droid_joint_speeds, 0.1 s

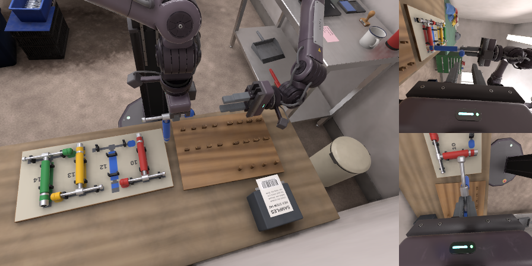R joints 102 8 -111 96 -69 10 87, 432 18 1018, -1 0 -100, -100 0 1, 7. L joints 23 61 -48 89 -42 61 113, 428 160 1030, 1 -100 0, 0 0 100, 31. Torso joints 840. Base. Camera 754 -50 1522, -44 21 -87, 23 97 11

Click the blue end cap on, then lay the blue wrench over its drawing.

[0.03, 0.47, -0.17, -0.03, 0.06, 0.02, -0.51, 1.00, 0.05, 0.14, 0.01, -0.05, -0.09, 0.18, -0.04, 0.72, 0.000, 0.000, 0.000, 0.00]
